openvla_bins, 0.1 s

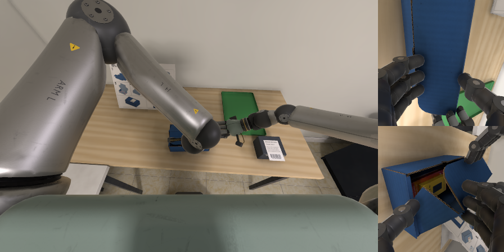R 120 43 638, -82 31 49, -57 -39 -72, 58, tips 0 -38 145, 23 36 147, 0 38 147, -23 35 146. L 13 53 603, -1 4 100, 1 -100 4, 44, tips 0 32 145, 23 -30 146, 0 -30 146, -23 -30 147. Base. Head 0 56. Camera 697, 0 -56 -83

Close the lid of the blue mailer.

123 116 142 128 140 118 112 128 128 128 128 128 128 128 128 128 128 129 129 127 128 129 128 128 128 89 128 128 128 128 128 128 128 128 128 128 128 128 128 128 128 128 128
